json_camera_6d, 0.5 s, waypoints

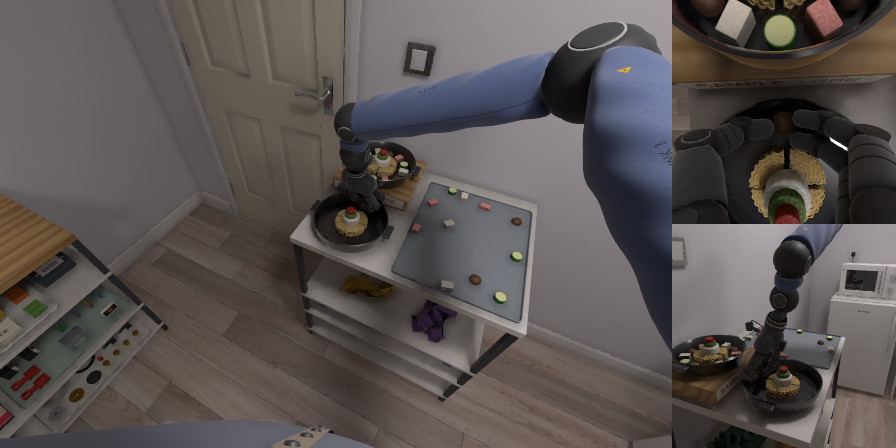R 86 -74 1009, 14 42 90, 84 42 -33, 20, tips 0 -24 159, 15 20 160, -15 18 160. Camera 741, 0 -67 -75
{"arm": {"position": [0.086, -0.074, 1.009], "rotation": [0.517, -0.805, 0.292, 0.844, 0.423, -0.330], "gripper": 0.020, "thumb": [0.000, -0.024, 0.159], "index": [0.015, 0.020, 0.160], "middle": [-0.015, 0.018, 0.160]}}

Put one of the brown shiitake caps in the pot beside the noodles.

{"arm": {"position": [0.084, -0.062, 1.019], "rotation": [0.517, -0.807, 0.286, 0.844, 0.423, -0.330], "gripper": 0.006, "thumb": [0.000, -0.021, 0.157], "index": [0.015, 0.016, 0.159], "middle": [-0.015, 0.017, 0.160]}}
